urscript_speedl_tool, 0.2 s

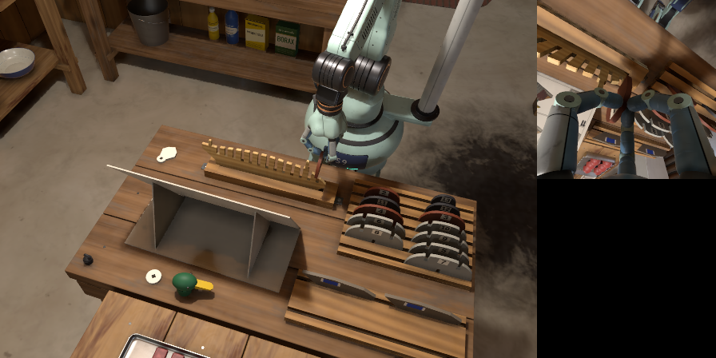R 161 870 795, 2 100 -8, 95 -5 -29, 6, tips 0 -14 133, 7 6 132, -7 6 131. Base. Camera 1882, 1 77 63, 100 -2 0

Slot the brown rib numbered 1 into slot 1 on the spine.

speedl(in_tool([0.001, 0.013, 0.038, 0.13, 0.05, -0.01]), a=5)
rq_move(255)
set_thumb([0.000, 0.000, 0.000])
set_index([0.000, 0.000, 0.000])
set_middle([0.000, 0.000, 0.000])
set_base([0.000, 0.000, 0.00])
